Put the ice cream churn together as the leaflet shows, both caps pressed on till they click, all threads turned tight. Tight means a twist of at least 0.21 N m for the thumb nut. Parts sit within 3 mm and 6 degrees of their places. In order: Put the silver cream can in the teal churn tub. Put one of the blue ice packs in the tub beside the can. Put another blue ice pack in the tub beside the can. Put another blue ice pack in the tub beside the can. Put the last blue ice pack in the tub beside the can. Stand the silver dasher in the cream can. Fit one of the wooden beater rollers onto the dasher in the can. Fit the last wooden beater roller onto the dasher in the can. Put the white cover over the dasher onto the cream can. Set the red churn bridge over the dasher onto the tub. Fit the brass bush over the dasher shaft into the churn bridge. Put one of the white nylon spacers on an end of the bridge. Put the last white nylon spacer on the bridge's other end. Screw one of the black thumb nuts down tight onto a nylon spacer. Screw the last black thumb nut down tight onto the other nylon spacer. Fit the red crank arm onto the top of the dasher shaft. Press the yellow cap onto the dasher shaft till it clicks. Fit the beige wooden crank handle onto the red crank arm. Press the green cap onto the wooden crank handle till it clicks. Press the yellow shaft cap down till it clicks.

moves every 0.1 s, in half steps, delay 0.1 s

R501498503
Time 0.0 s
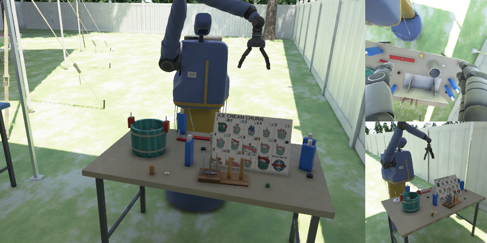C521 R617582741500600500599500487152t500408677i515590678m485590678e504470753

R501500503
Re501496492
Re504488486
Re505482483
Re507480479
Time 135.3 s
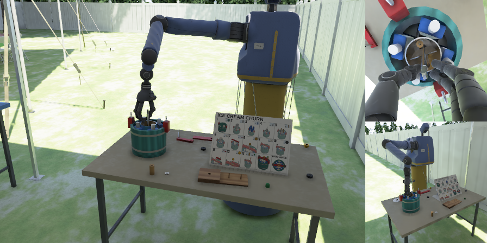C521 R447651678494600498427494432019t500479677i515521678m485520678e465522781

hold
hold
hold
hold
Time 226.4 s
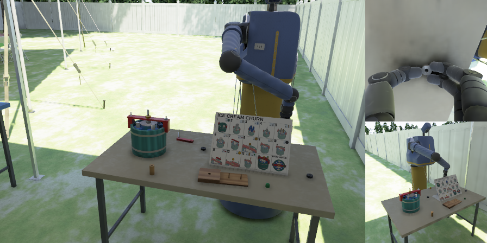C521 R660702690500600500518500598011t500480658i515516660m485512660e567565672

R502478501
R501474503m500499500
R501460503
R501444503t500502500
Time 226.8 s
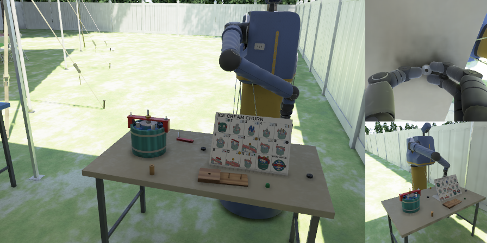C521 R660698690500600500519500598011t500481658i515516660m485512660e566562672

R502418501i500498499
R498400499e484424493
R489390500e476414496
R480390500i500498499m500498499e467414501
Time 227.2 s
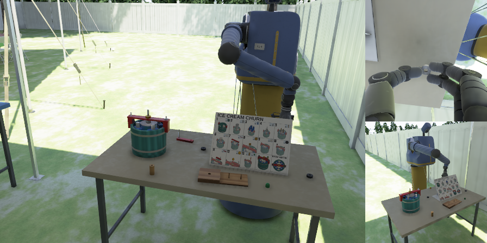C521 R660682690500600500519500598011t500481659i515515659m485512660e564551671

R465392500t500503498e453418508
R450400500i500497499e438424516
R434412497e422426524
R422424498
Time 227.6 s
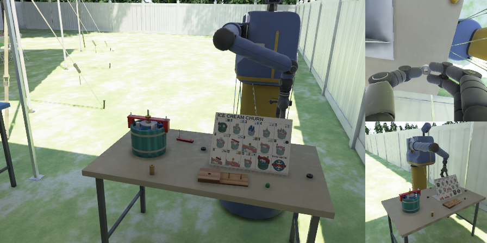C521 R652660690500600500518500598010t500481659i515515659m485512660e555533672

R409434497
R405450498
R399458495
R394468497e389468563
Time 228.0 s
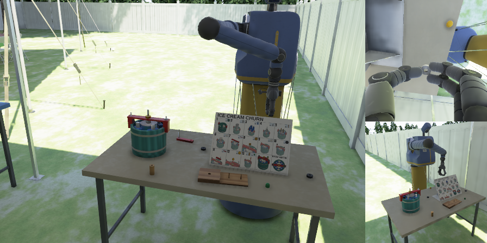C521 R633646689501600500518500598010t500481659i515515659m485512660e534521680

R392476498t500502499i500498499e386474570
R394482497e393482573
R392484496e390488581
R392486498e397490586
